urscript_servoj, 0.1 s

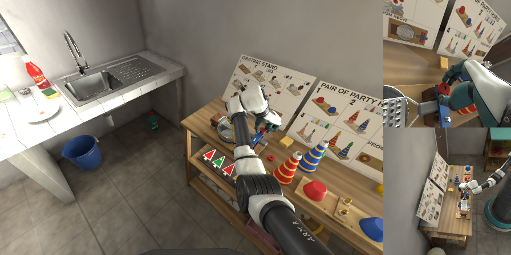R joints 48 -1 62 -38 -97 71, 603 -321 135, 1 0 -100, 20 -98 1, 29, tips 16 25 125, 24 70 125, 6 70 125, -9 40 60, -21 39 54. Torso joints 352. Base. Head -1 43. Camera 92 -3 657, 71 -1 -70, -1 -100 0
servoj([0.8292, -0.0240, 1.0817, -0.6624, -1.6955, 1.2469])
rq_move(177)
set_thumb([0.016, 0.025, 0.125])
set_index([0.024, 0.070, 0.125])
set_middle([0.006, 0.070, 0.125])
set_ring([-0.009, 0.040, 0.060])
set_little([-0.021, 0.039, 0.054])
set_torso([0.352])
set_base([0.000, 0.000, 0.0000])
set_head([-0.0101, 0.7423])

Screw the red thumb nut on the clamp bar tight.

servoj([0.6974, 0.0281, 1.3530, -0.4581, -1.5498, 0.7603])
rq_move(174)
set_thumb([0.016, 0.024, 0.125])
set_index([0.024, 0.069, 0.125])
set_ring([-0.009, 0.040, 0.062])
set_little([-0.021, 0.039, 0.056])
set_base([0.000, 0.000, 0.0002])
